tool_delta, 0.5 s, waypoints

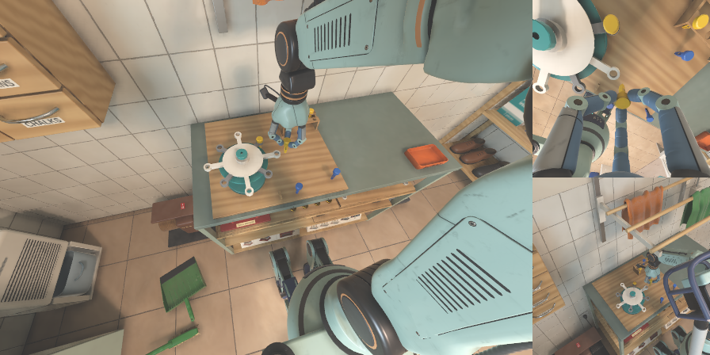R 61 406 362, 0 100 2, 96 -1 30, 19, tips 0 -16 146, 17 9 146, -15 9 146. Base. Camera 596, 0 87 50, 100 0 0

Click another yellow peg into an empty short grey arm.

R447427479501499478485t500508496i490494495m510495495 B500500500
